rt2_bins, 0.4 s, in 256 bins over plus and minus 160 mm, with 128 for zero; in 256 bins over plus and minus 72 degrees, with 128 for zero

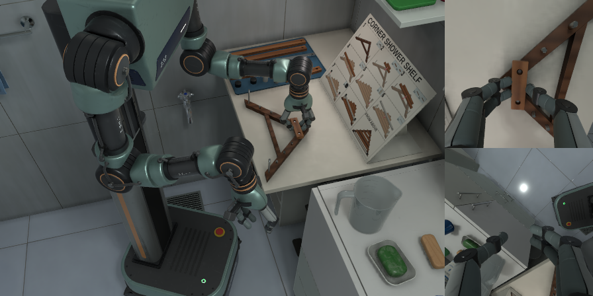R 398 -254 165, 24 -5 -97, -92 32 -25, 36, tips 0 -27 145, 12 26 147, -12 26 147. L 422 226 35, 4 2 -100, -91 -42 -4, 20, tips 0 19 145, 12 -19 146, -12 -19 146. Base. Camera 507 -802 1098, -21 62 -75, 96 27 -5

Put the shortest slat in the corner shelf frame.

0 128 128 128 128 128 128 182 128 128 128 128 128 128 128 128 128 128 127 135 128 129 128 202 128 132 129 128 124 128 128 124 128 128 128 128
